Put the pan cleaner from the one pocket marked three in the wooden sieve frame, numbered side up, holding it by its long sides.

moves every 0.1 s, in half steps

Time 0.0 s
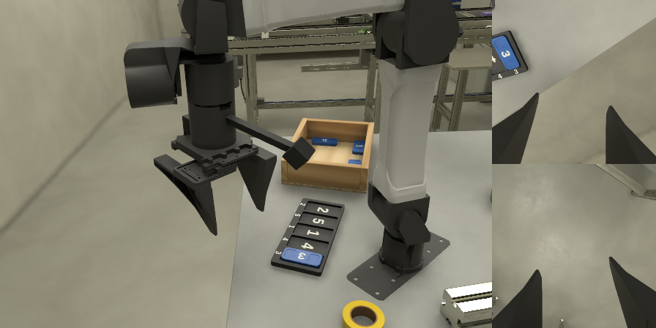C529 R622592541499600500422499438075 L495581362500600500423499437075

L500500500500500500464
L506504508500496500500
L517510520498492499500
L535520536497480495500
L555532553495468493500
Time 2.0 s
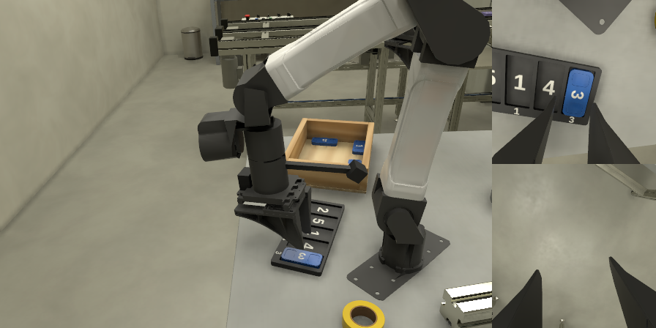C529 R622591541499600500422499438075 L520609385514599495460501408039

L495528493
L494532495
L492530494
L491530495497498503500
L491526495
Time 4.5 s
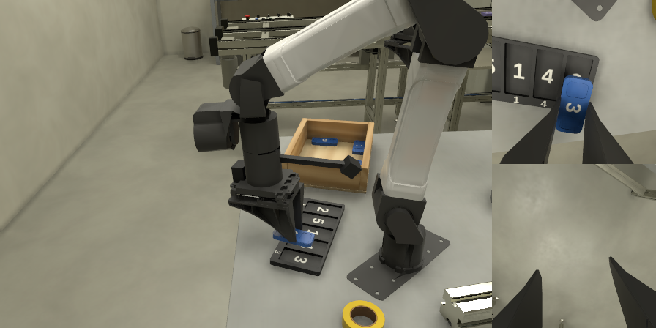C529 R622591541499600500422499438075 L517605386510599495457499410029

L546406561498534490500
L554428576496542489500
L555450581496546489500
L549474585498546490500
L544488585498546493500
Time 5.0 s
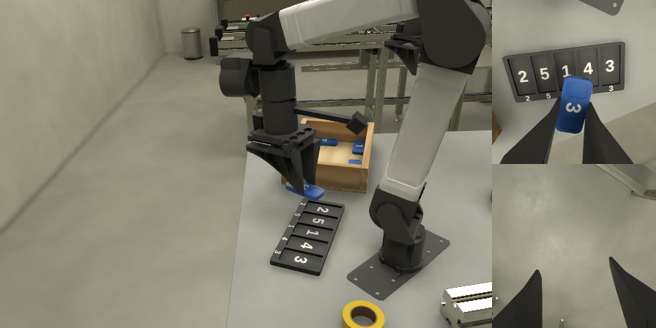C529 R622591541499600500422499438075 L523594401510599491431500428029

L538500589499544494500
L534504591501544498500
L534506593503546500500
L530508595504546501500
L528510598504548501500
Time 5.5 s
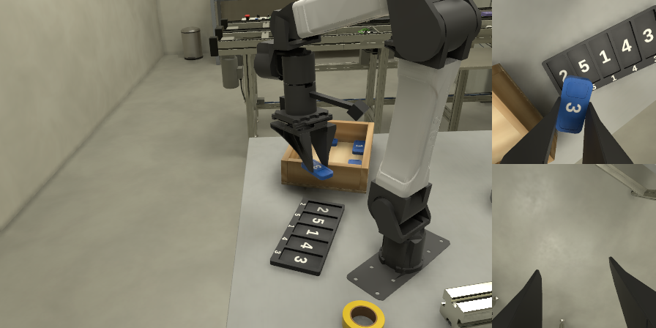C529 R622591541499600500422499438075 L530595418508599487411501454029

L528510598504548501500
L528508598504548501500
L528506598504550501500
L525506596504552501500
L523506594504554501500
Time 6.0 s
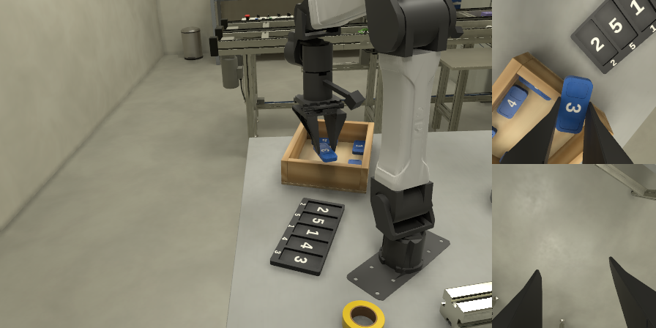C529 R622591541499600500422499438075 L536596436504599487401501483029

L523506594504556501500
L522508593503556503500
L523508592503556503500
L522508586503554503500
L518506575500550503500
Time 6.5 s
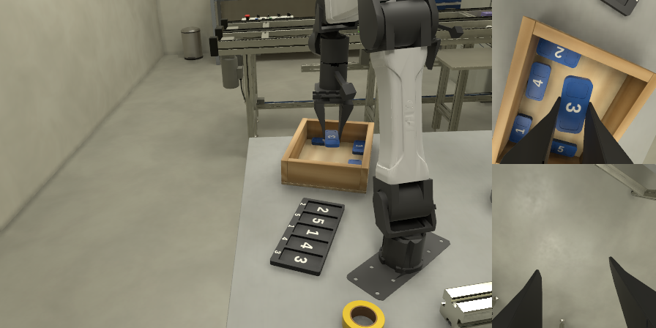C529 R622591541499600500422499438075 L542597453500599490401501516029

L515504564500544503500
L510502547499538502500
L506500534497530503500
L502500517
hold
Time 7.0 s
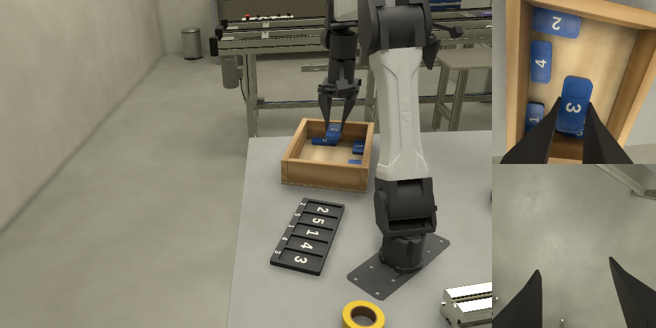C529 R622591541499600500422499438075 L544598462497600492406500534029

L496500499496508502500
hold
hold
L494512495497502500500
L491528495494500501500
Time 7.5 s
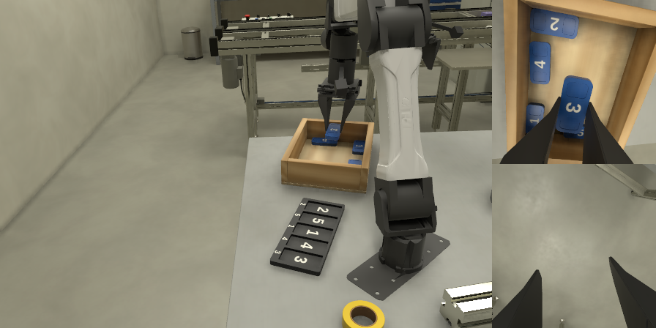C529 R622591541499600500422499438075 L544598462497600491406500535029

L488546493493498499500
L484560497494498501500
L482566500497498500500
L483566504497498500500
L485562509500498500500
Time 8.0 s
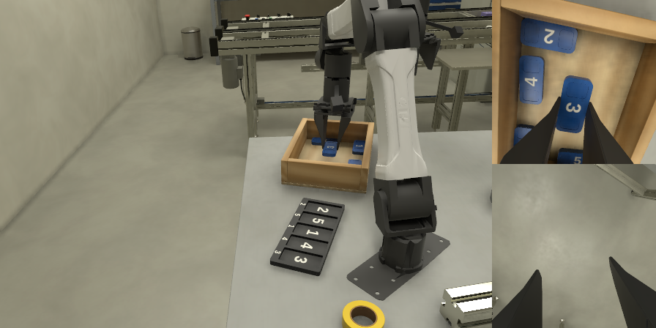C529 R622591541499600500422499438075 L542608460498599484405503532029

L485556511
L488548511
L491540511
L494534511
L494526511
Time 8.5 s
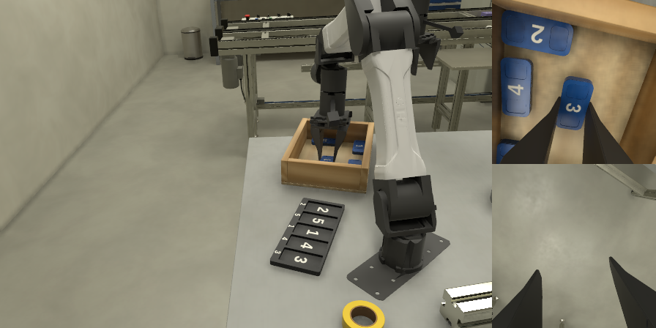C529 R622591541499600500422499438075 L540616460498599484405503531029

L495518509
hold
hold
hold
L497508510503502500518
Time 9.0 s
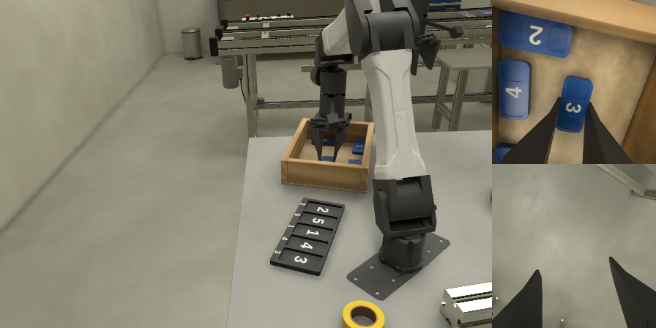C529 R622591541499600500422499438075 L540617460498599484405503531029

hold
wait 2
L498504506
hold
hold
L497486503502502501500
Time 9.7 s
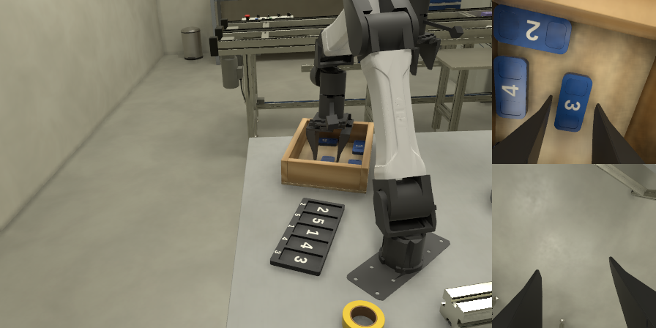C529 R622591541499600500422499438075 L540617461498599485405503531047

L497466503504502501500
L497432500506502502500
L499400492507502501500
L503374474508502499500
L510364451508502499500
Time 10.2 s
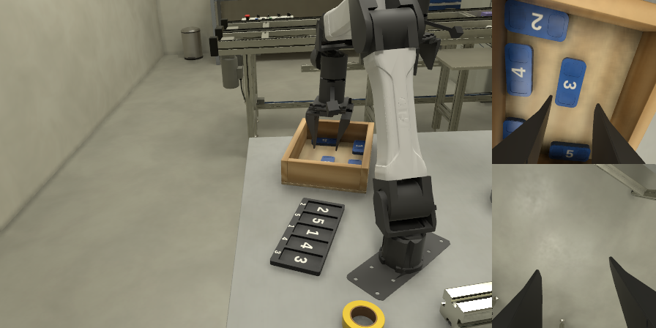C529 R622591541499600500422499438075 L540606463497600492405500531047

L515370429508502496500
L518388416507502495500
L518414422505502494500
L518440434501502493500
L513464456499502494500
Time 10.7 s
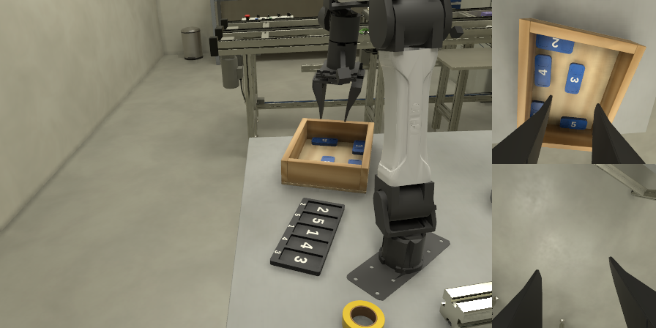C529 R622591541499600500422499438075 L542586452498600501405498531047

L509482474
L506492484498502496500
hold
hold
hold
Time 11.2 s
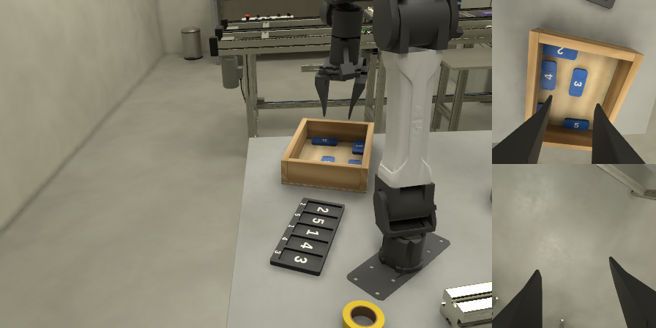C529 R622591541499600500422499438075 L542584449499600500405499531047

hold
hold
hold
hold
hold
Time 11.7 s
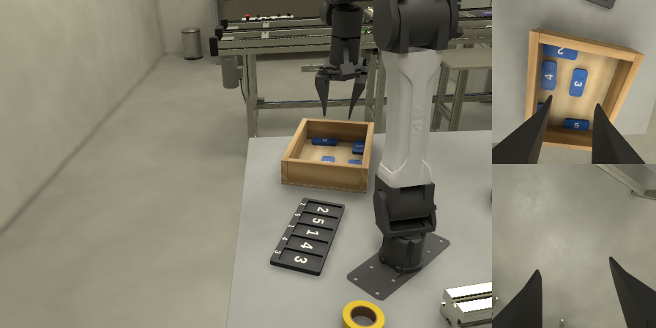C529 R622591541499600500422499438075 L543584449499600500405499531047

hold
hold
hold
hold
hold
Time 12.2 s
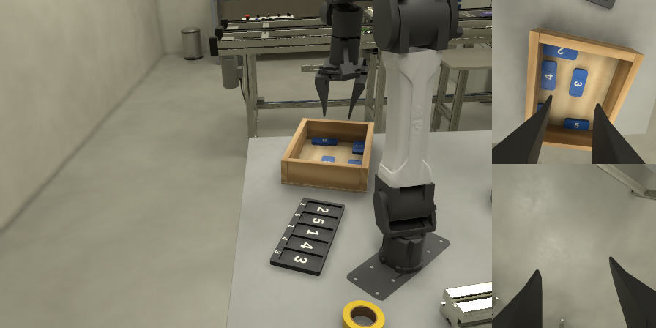C529 R622591541499600500422499438075 L543584449499600500405499531047

done
